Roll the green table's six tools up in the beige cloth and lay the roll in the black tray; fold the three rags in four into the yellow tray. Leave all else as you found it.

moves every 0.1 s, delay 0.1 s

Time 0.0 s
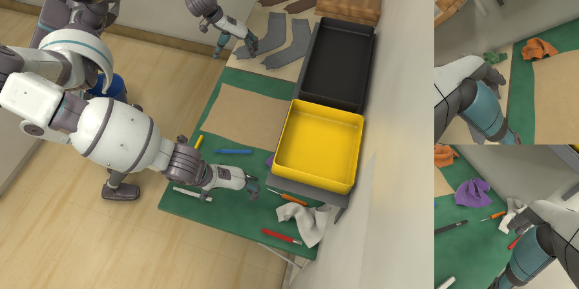C556 R506740368500600500600500507119t521486652i530630654m506630655e387622377 L516737514500600500400500492119t522514652i530370654m506370654e479690627

hold
B499500495
B497500483
B494501467
B492502451
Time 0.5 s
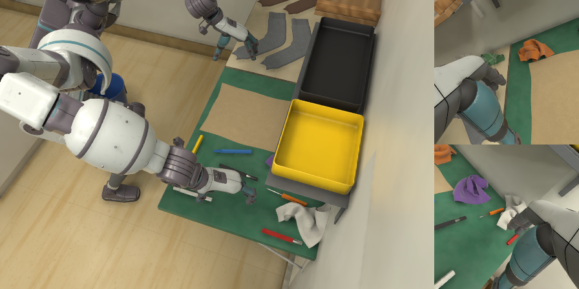C556 R498740362500600500600500502119t521486652i530630654m506630655e380622376 L515737508499600500400499496119t522514652i530370654m506370654e483690622

B490502438
B488503430
B488503428
B488503430
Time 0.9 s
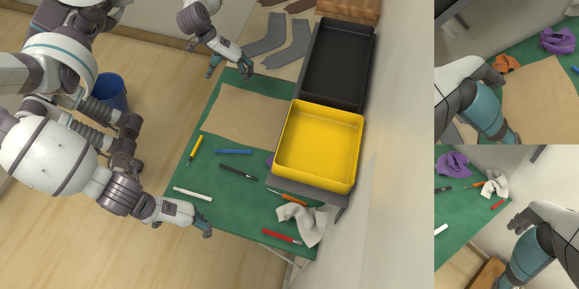C556 R462740338500600500599500483119t521486652i530630654m506630655e349622374 L506737478500600501401500515119t522514652i530370654m506370654e496690596

B489502436
B491502447
B494501461
B497501477
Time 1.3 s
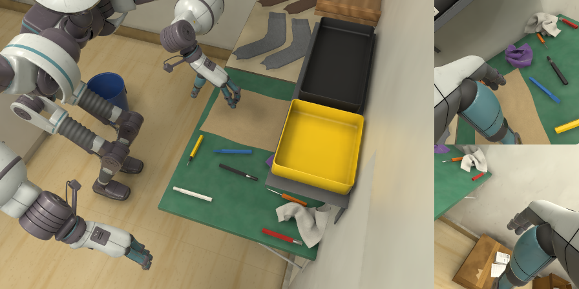C556 R428740324501600500595499468119t521486652i530630654m506630655e322622378 L494736455500600501405500531119t522514652i530370654m506370654e504690573

hold
hold
hold
hold
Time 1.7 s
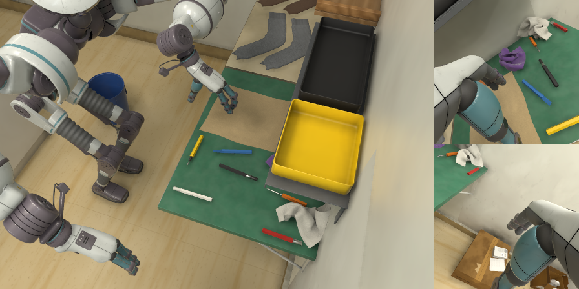C556 R426740323500600500594500467119t521486652i530630654m506630655e321622378 L494737453500600501405500532119t522514652i530370654m506370654e505690571

hold
hold
Re495504498
Re489509495
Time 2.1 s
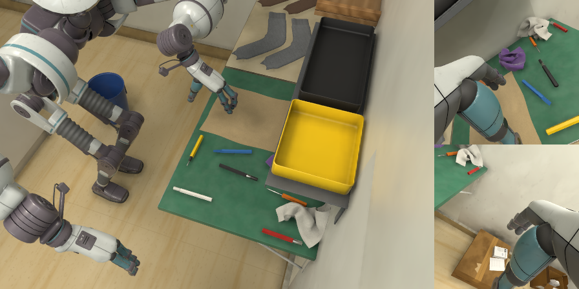C556 R426740323500600500594500467119t521486652i530630654m506630655e320623378 L493737453500600501405500532119t522514652i530370654m506370654e505690571

Re486513493
Re485514492
Re485515492
Re484517492
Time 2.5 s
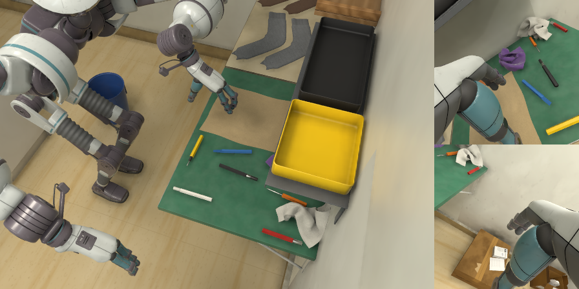C556 R426740323500600500594500467119t521486652i530630654m506630655e314628375 L493736453500600501405500532119t522514652i530370654m506370654e505690571

R500500500e488513494
Re494506497
hold
hold
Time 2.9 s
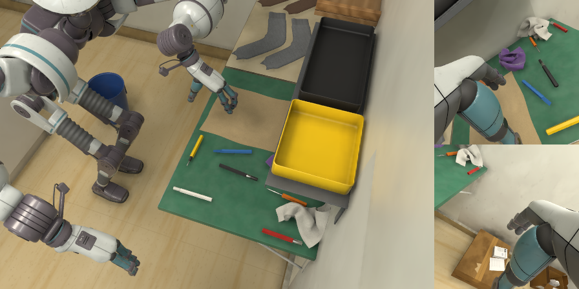C556 R426740323500600500594500467119t521486652i530630654m506630655e311632373 L493737453500600501405500532119t522514652i530370654m506370654e505690571

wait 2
R499501500
R499502500501499500500
R499504500501498499500
R499505500501498499500
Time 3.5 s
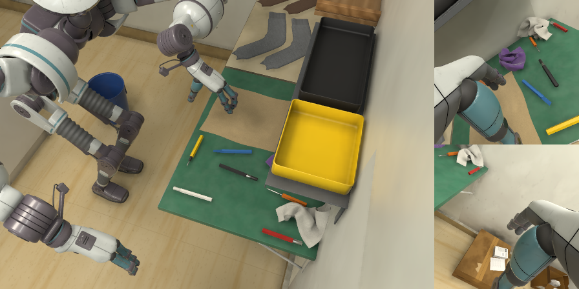C556 R426741323501600501595500468119t521486652i530630654m506630655e310634372 L493737453500600501405500532119t522514652i530370654m506370654e505690571

R498506501502498499500
R498507502502497499500e488521490
R499509503503496499500
R500510503503495498500
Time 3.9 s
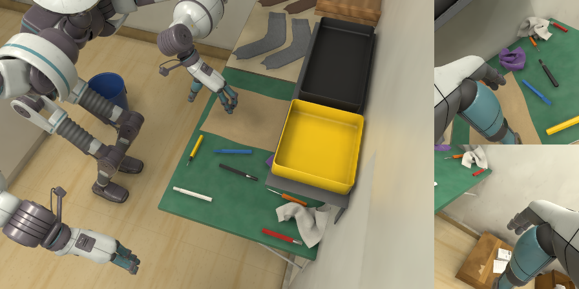C556 R425744324502600504596499472119t521486652i530630654m506630655e305641369 L493737453500600500405500532119t522514652i530370654m506370654e505690571

R501512504503494498500
R503513507503493498500e489531486
R505513509504492498500e490535485
R507513510504491498500e492538484
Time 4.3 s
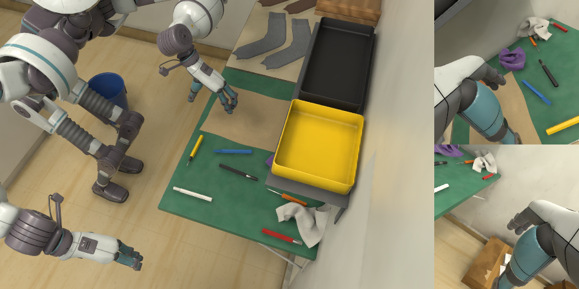C556 R426749327505599509598497482119t521486652i530630654m506630655e300654363 L493737453500600500405500532119t522514652i530370654m506370654e505690571

R510514511503490497500e494539484
R514514514503490496500e497541483
R517514517504488496500e500542483
R519512519503487496500e505543483
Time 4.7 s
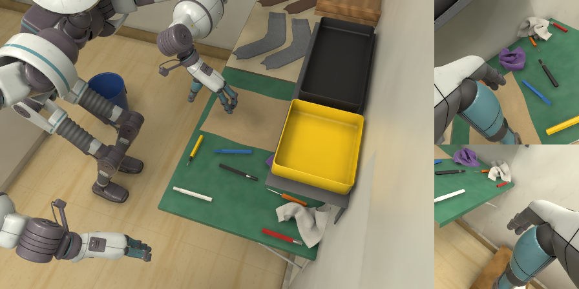C556 R432755333508599515600493497119t521486652i530630654m506630655e299671356 L493736453500600500405500532119t522514652i530370654m506370654e505690571

R522511521503486496500e509544483
R525509524502485495500e514543483
R528508527502483495500e518542483
R530505529501482495500e524541483
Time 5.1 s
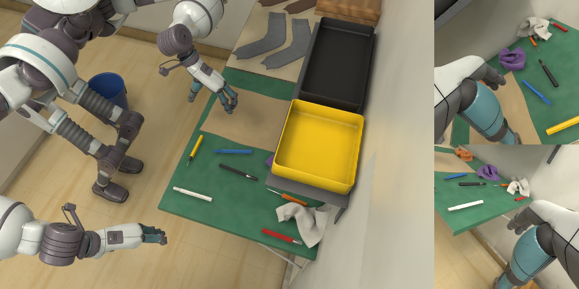C556 R442759343511597520597486518119t521486652i530630654m506630655e304688349 L493736453500600501405500532119t522514652i530370654m506370654e505690571

R530503530501482495500e525539485
R531500530500482494500e530535486
R530499531500482494500e532530488
R529496532499483495500
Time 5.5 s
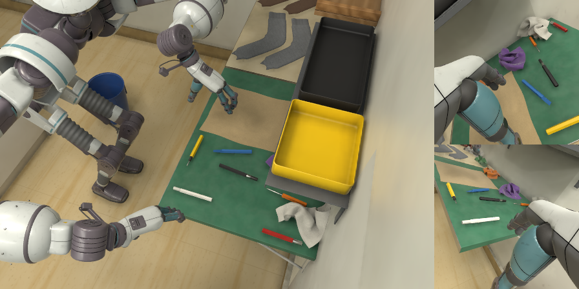C556 R455759356513597523588478543119t521486652i530630654m506630655e316703343 L493737453500600501405500532119t522514652i530370654m506370654e505690571

R526496531498483496500
R524495529498483497500e535519491
R521495527497484498500e535513493
R520493526496485499500e536509494
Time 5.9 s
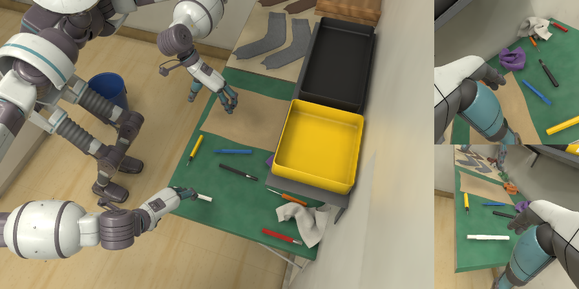C556 R465757368512597522574476563119t521486652i530630654m506630655e330711340 L493736453500600501405500532119t522514652i530370654m506370654e505690571

R517495525496486500500e536506495
R514494521496487501500e532504497
R512493518495487501500e530500497
R511494517495488501500e528498498
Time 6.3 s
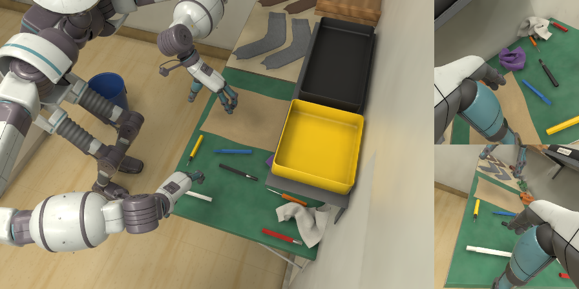C556 R471755377507598518560482578119t521486652i530630654m506630655e344713338 L493736453500600500405500532119t522514652i530370654m506370654e504690571

R511492516495489501500e528498499
R511489514494490501500e527495500
R508494512494491502500e525495500
R507493511495491501500e522493500
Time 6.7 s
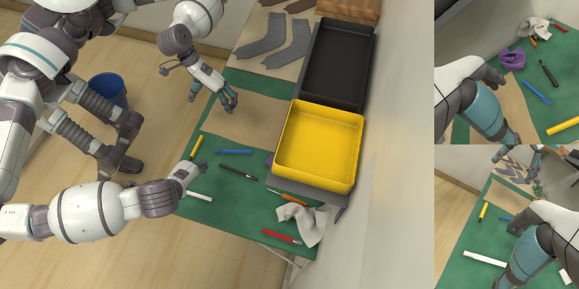C556 R475752383503599511548489587119t521486652i530630654m506630655e355711338 L493737453500600501405500532119t522514652i530370654m506370654e504690571

R506493509495492501500e518493500
R506492508495493501500e518493501
R505493507496494501500e515494501
R504494506497495501500e512493501
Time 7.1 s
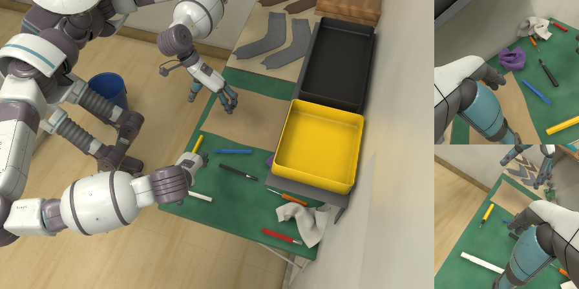C556 R477749386501600504538496592119t521486652i530630654m506630655e362708338 L493736453500600501405500532119t522514652i530370654m506370654e505690571

R503496504497496501500
R503496503497497500500
R502497502498498500500
hold
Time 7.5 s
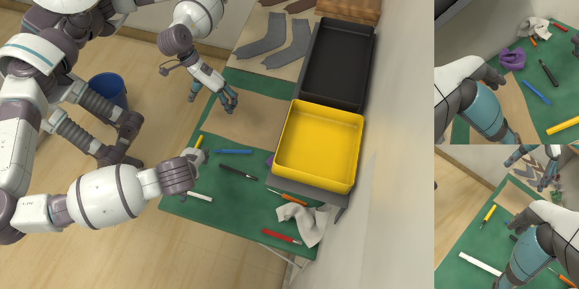C556 R478747387500600500534500594119t521486652i530630654m506630655e365707339 L493737453500600501405500532119t522514652i530370654m506370654e505690571

R500499501
hold
hold
R500501500t500501500i500499500m500499500 L499503498t500499500i500501500m500501500
R500503500t500504501i500496501m500495500 L498505496t500496501i500504501m500504500
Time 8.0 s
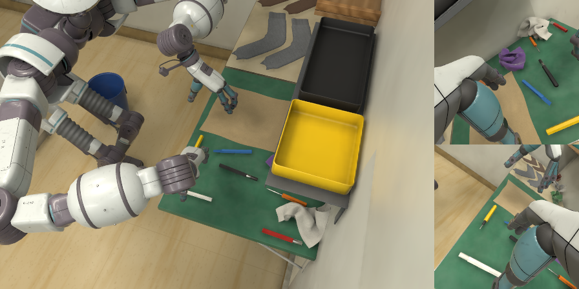C556 R478747388500600500534500594119t521486652i530630654m506630655e366707339 L493737453500600501405500532119t522514652i530370654m506370654e505691571

R500505500t500504501i500495501 L496508495i500505501m500505500
R500506500t500505501i500495501m500495500 L496509494t500495501i500505501m500505500
R501506500m500499500 L495510494t500495501i500505500m500505500
R501506500t500509502i500496501m500498500 L495510494500501500500t500492502i500504501m500502500
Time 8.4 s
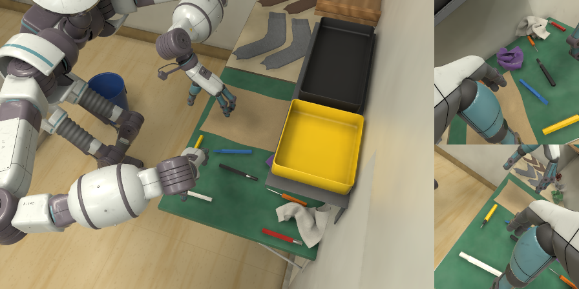C556 R478749388500600500534500594112t522491653i530624655m506625654e365707339 L492740451500600501405500532112t522509653i530376655m506375654e505693568

R500507500t500501500i500500499 L495510493t500499500i500500499m500501500
R499508500t500504500i500497500m500495500 L495511492t500497500i500502500m500503500
R500508500i500498499m500495500 L494512491i500503499m500505500
R500508500t500503500i500495500m500495500 L493513491t499497499i500505500m500505500
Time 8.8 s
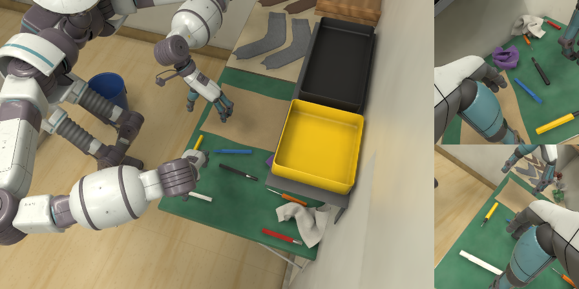C556 R479752388500600500534500594103t522497654i530620655m506621654e365708339 L489745447500600501406500533103t522503654i530380655m506379654e506695564

R500508500t500503500i500496500m500495500 L494513492t499497499i500505500m500505500e501505490
R500508500t500504500i500495500m500495500 L494513492t500496499i500506500m500505500e501503491
R500508500i500495500m500495500 L493513491500501500500t500495500i500505500m500505500
R500509500t500504500i500495500m500495500 L493513491t500494500i500505500m500505500
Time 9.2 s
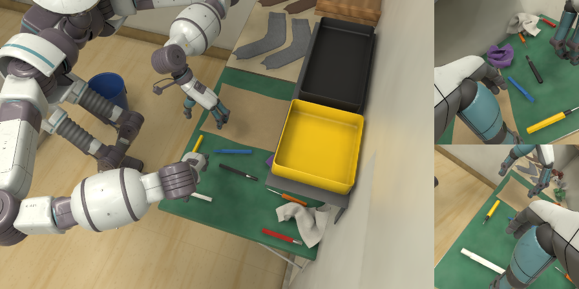C556 R479755388500600500534500594094t522500654i530615655m506616654e365709339 L487750444500600501406500533094t521500653i530386655m506385654e506697559

R500509500i500495500m500495500 L494513491t500493500i500505500m500505500
R500509500t500504500i500495500m500495500 L494513491t500494500i500505500m500505500
R500508500t500507500i500495500m500495500 L494513491t500494500i500505500m500505500
R500508500499500500500t500509500i500495500m500495500 L494513492499501500500t500494500i500505500m500505500
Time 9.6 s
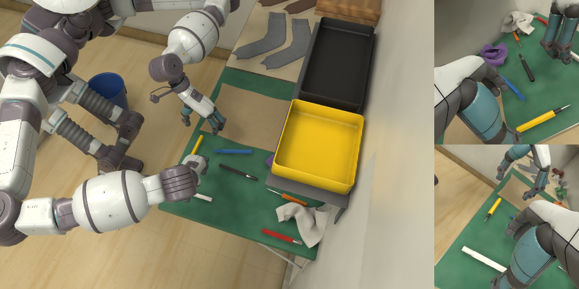C556 R479759388500600500534500594084t522504654i530609655m506610654e365710339 L484755441500600501406500534081t521492653i530392654m506391654e506701555

R500508500t500509500i500495500m500495500 L494512492i500505500m500505500
R500508500t500503500i500495500m500495500 L494512492t500495500i500505500m500505500e500504491
R500507500t500502500i500495500m500495500e500499500 L494511492t500495500i500505500m500505500
R500507499t500502500i500495500m500495500e500499500 L495510493i500505500m500505500
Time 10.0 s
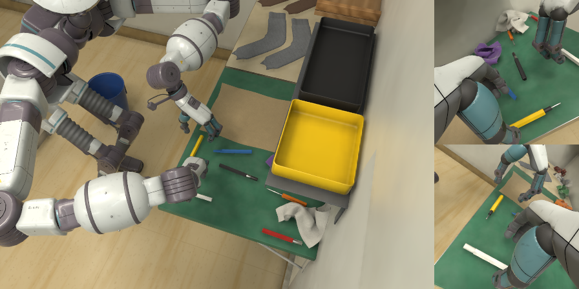C556 R479762388500600499534501594070t522513654i530603655m506604654e365711339 L482760437500600500406500534069t521486653i530398654m506397654e506703551

R500506500i500495500m500495500e500499500 L495509494t500496500i500505500m500505500
R500506500t500504500i500495500m500495500 L496509494t500496500i500505500m500505500
R500504500t500507500i500495500m500495500 L496508495t500496500i500505500m500505500
R501504500t500503500i500496500m500495500 L497506496500501500500t500496500m500505500
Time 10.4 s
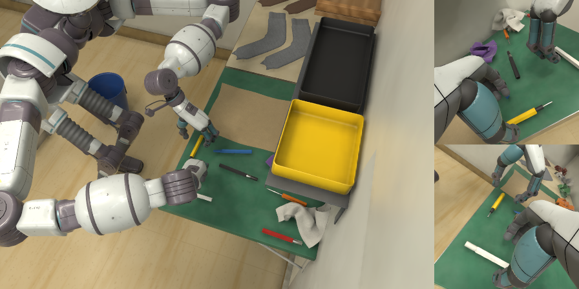C556 R479765387500600499534501594061t522516654i530597655m506598655e365711339 L480764435500600500406500535058t521482653i529404655m506403654e506705547

Rt500504500i500497500 L498504497t500496500
Rt500504500 Lt500494500i500504500
Ri500497500m500499500 Lt500500501i501500500
Rt500510498i500493499m500496499 Lt500499500i500501500m500501500
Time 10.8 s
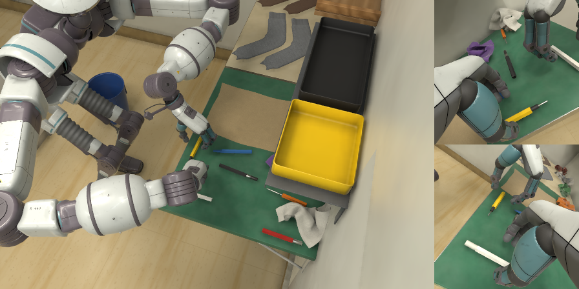C556 R479766387500600499534501594052t522521654i529593655m506594654e365711339 L479766434500600500406500535049t521476653i529408655m506407654e506706547

Rt499502500i500499500m500499500 Li500499500
R499501500
R499502500t500498501i500502501m500500501 L500501500t500499500i500501500m500501500
R499503500 L499503501t500497500i500502500
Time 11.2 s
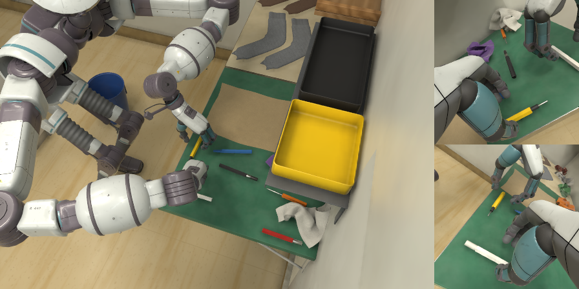C556 R479766387500600499534501594047t521524653i529591655m506592654e365711339 L479766434500600500406500535048t522476653i530408655m506407654e506706547

R499504501t500502500i500499500m500498500 L499505501t500499500i500501500
R499505501 L499506501t500498500i500501500
R499506501t500502500i500498500 L499506500t500501500
R498506501m500499500 L499506500t500499500
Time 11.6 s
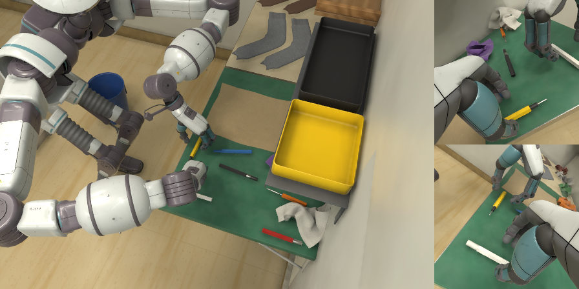C556 R478768388500600499534501594045t521525654i529590655m506591655e365712339 L479768434500600500406500535046t522475653i530409654m506408654e506707547

R498506501 L499505500t500493499i500504499m500502499
R499506500t500502500i500498500 L500505501t500498500i500502500m500503500
R500506500m500498500 L500505501t500498500m500501500
R500506500 L500506500t500502501i500499501
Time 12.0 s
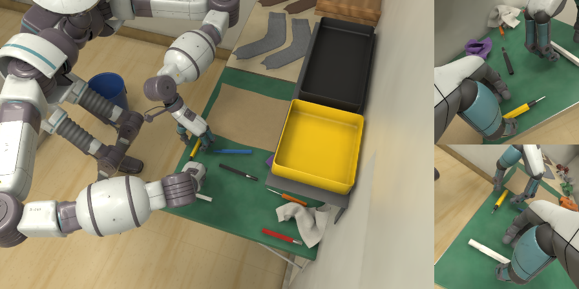C556 R478770388500600499534501594042t522527654i529588655m506590655e364713339 L478770434500600500406500535040t522471653i530412654m506410654e506709547

R500506500 L499506500t500501500
R500506500 L500507500t500494499i500504499m500502500
R500506500 L500507500t499500500i500501500
R500506500 L500506500t500501500
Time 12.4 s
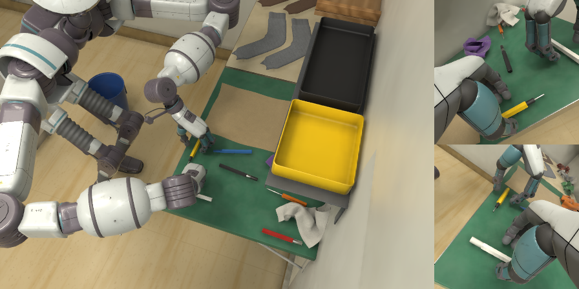C556 R478773388500600499534500594040t522528654i529588655m506588655e364713339 L478773434500600500407500536038t522470653i530413654m506411654e506711547

R500506500 L500505500e500499500
R500505500 L500505500
R500500500 L500500500
Ri501501500
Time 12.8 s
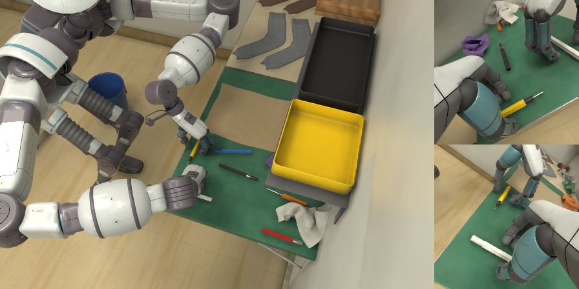C556 R478774388500600500534500594040t521528654i529587655m506588655e364714339 L478775434500600500407500536040t521472653i530412655m506412654e506711547

L501498500
hold
hold
hold
Rt500502500i500499500 Li500501500
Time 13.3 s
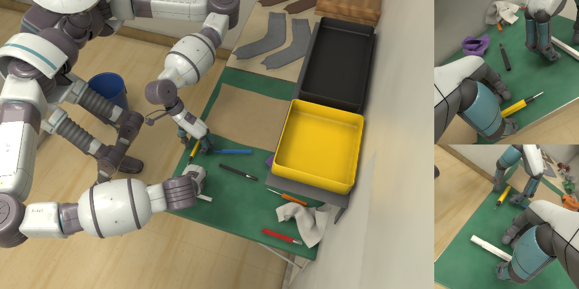C556 R478774388500600499534500594040t522528654i530588655m506588655e364714339 L478774434500600500407500535040t521472653i530412655m506412654e506711547

Rt500505500i500496500m500496500 Lt500497500i500505500m499503500
Rt500506500i500494500m500495500 Lt500496500i500506500m499504500
Rt500506500m500495500 Lt500496500i500506500m500504500
Rt500505500i500494500m500495500 Lt500496500i500506500m500504500
Rt500505500i500494500m500495500 Lt500497500i500506500m500504500
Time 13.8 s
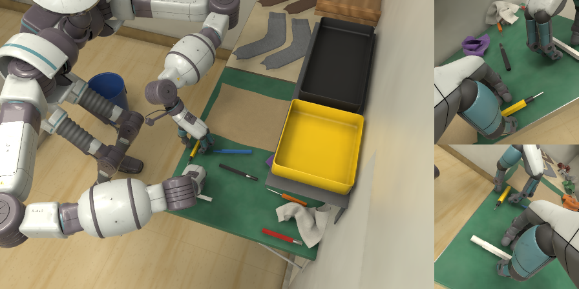C556 R478774388500600499534500594027t522535654i530582655m506583655e364714339 L478774434500600500407500535030t522468653i530419655m506416654e506711547

Rt500505500i500494500m500495500 Lt500497500i500506499m500504500
Rt500506500i500494500m499495500 Lt500496500i500506499m500504500
Rt500506500i500494500m499495500 Li500505500m500504500
Rt500506500i500494500m500495500 Lt500496500m500504500
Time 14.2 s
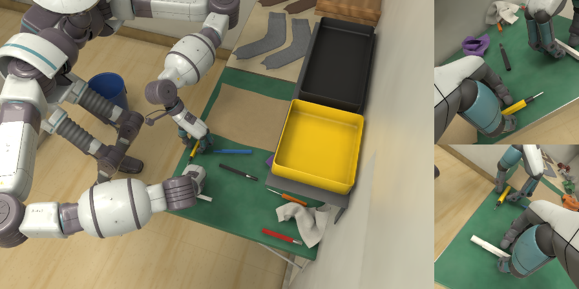C556 R478774388500600499534501594014t522541654i530575655m506576655e364714339 L478774434500600500407500535020t522464653i529426654m506421654e506711547

Rt499506500i500493500m500495500 Lt500496500i500504500m500504500
Rt499506500i500493500m500494500 Lt500496500i500505500m500504500
Rt500502499i500498499m500495500 Lt500496500i500505500m500504500
Rt500501499m500494500 Lt499496500i500505500m500505500
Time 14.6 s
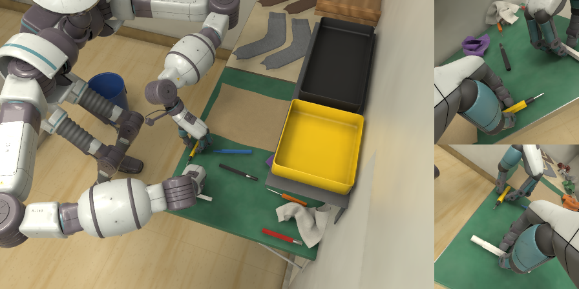C556 R478774388500600499534501594006t521544655i530570656m506571655e364714339 L478774434500600500407500535011t522460653i529431655m506426654e506711547

R500501500t500508498i499494498m500499499 Lt499496500i500505500m500505500
Rt500512497i499492498 Lt500496500i500501500m500505500
L500501500t500501500m500505500
Rm500498499 Lm500505500
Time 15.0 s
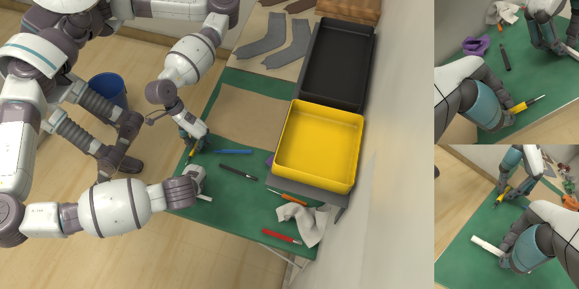C556 R478774388500600499534501594005t521545654i530569655m505571655e364714339 L478774434500600500407500535005t521458654i530433655m506432654e506711547

Rt501509497 Lt500495499i500505499m500500499
Lt500491498i500507498
hold
Lm500501500
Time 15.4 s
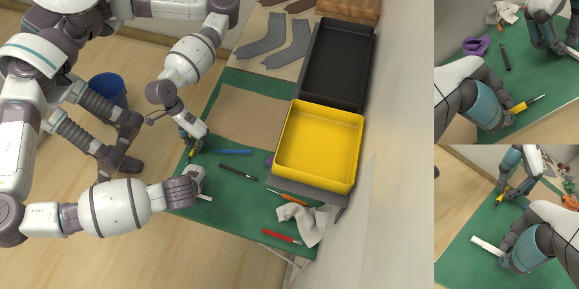C556 R478774388500600499534500594004t521545654i530569655m505570655e364714339 L478774434500600500406500535004t521457653i530434655m506432654e506711547

hold
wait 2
R501499500 L501499500
R501498500 L500498500
R500495500 L500495500
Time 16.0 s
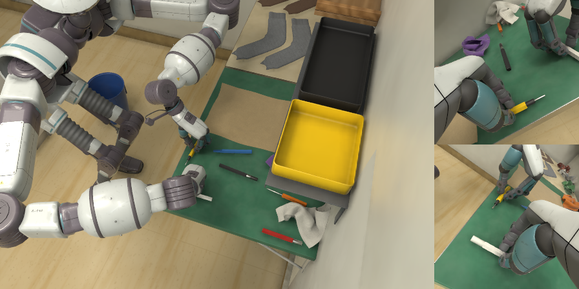C556 R478774388500600499534500594003t521546653i530568655m505570655e364713339 L479774434500600500406500535003t521457653i530435655m506432654e506711547

R499494500 L500493500
R500491500 L500490500t501495499
R500489500t501504499 L500489500t501496499
R500486500t501505499i500496499 L500486500t501495499i500503499m500501500
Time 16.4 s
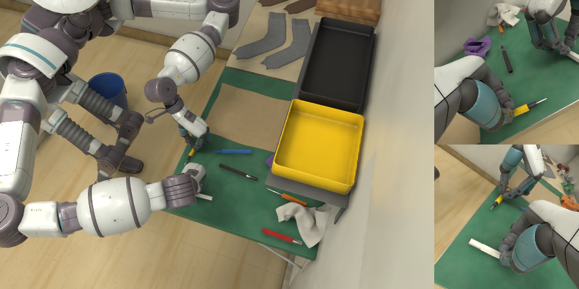C556 R478770388500600499534501594000t521550652i530565654m505568654e364713339 L478770434500600500406500535000t521453652i530438654m506433654e506709547

R500488500t501506498 L500488500t501494498i500504498m500502499
Rt501507498i500495498m501499499 Lt501493498
Rt501507498i500494498 L500499500t501493498i500505498m500502499
Rt501508497i500493497m500498499 Lt501492498i499506498
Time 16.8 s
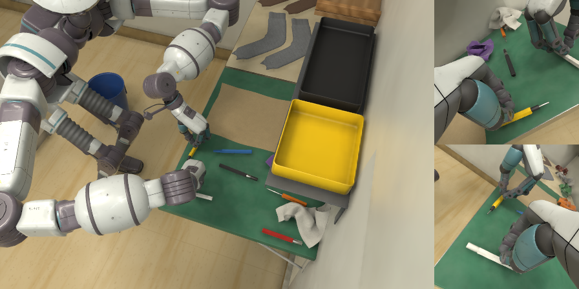C556 R478767388500600499534501594000t521551652i530565654m506568653e364712339 L478767434500600500407500535000t521451652i530437654m506435653e506707547

Rt501509497 Lt501493498i499505499
Rt501509497i499492497 Lt501503501i500492502m501504496
Lt501521504i499468505m502514477
Rt501509496 Lt497549503i495445502m502515456
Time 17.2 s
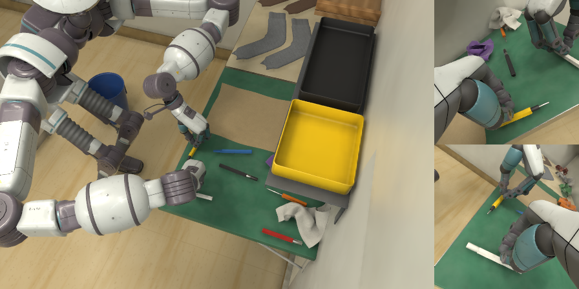C556 R478767388500600499534500594000t521552652i530565654m506566653e364712339 L478767434500600500406500535000t522455653i530428657m507441646e506707547

Ri500493497 Lt500551501i495450499m502506450
Rm500499500 Lt501544496i494468495m501496463
Rt501508497 Lt502524495i496482495
hold
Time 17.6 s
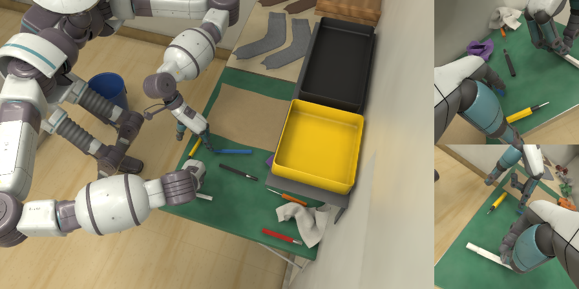C556 R478767388500600499534500594000t521553651i530565654m506566653e364712339 L478767434500600500406500535077t522510653i523379655m508446594e506707547

Rt501507497i500494498
Rt501506497i500495498m500501500
Rt500503498i500498499
Rt500493502i501512504m501495494
Rt498468506i499530506m502485475
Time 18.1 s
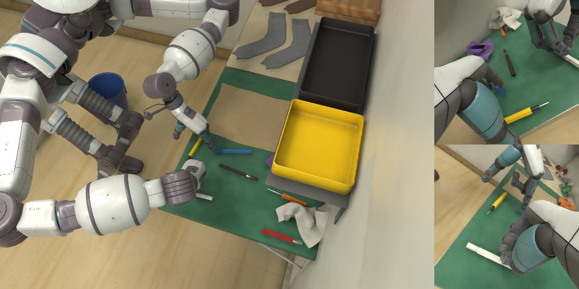C556 R478767388500600499534500594000t520551651i531567655m506565652e364712339 L478767434500600500407500535086t521514652i522371653m508445593e506707547

Rt496445503i496548502m502485454
Rt500443499i494547497m502494450
Rt502460495i494532495m501501468
Rt503480496i494521494
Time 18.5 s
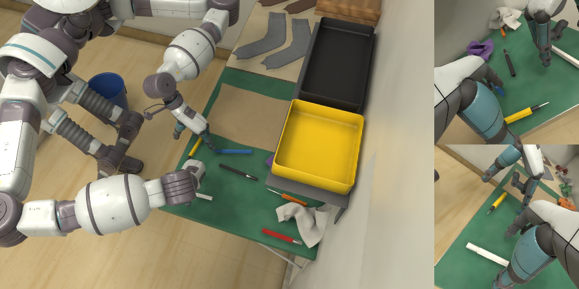C556 R478767388500600499534500594073t519493653i526621656m508552598e364712339 L478767434500600500406500535086t521514652i522371653m508445593e506707547

Rm500502495
hold
Ri500501500
Rt501503501i500497501 Lt500497501i499502501
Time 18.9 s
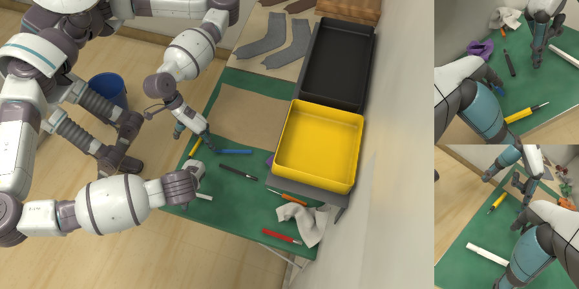C556 R478767388500600499534500594087t521485651i522631652m508554593e364712339 L478767434500600500406500535086t521514652i522371653m508445593e506707547

hold
Ri499495501 Lt500495502
Rt500504501i499497501 Li500503501
Rt500506501i499495501 L500501500t500495501i500505501
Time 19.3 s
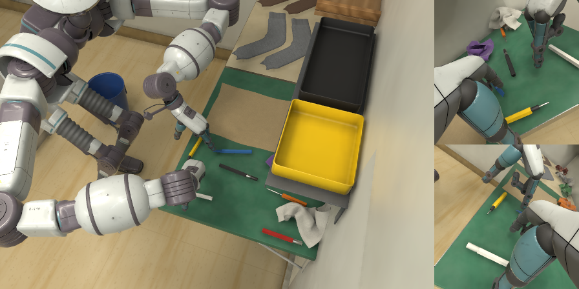C556 R478767388500600499534500594081t521488652i521626654m508554593e364712339 L478767434500600500406500535080t521510653i521373654m508445593e506707547

R500501500t500505502i500494502 Lt500495501i500508502m500500499
Rt500502500i500498500 Lt500501500i500502501m500501500
Rt500501500 Lt500501500i500501500m500501500
Rt500502500i500499500 Lt500497501i500504501m500500499
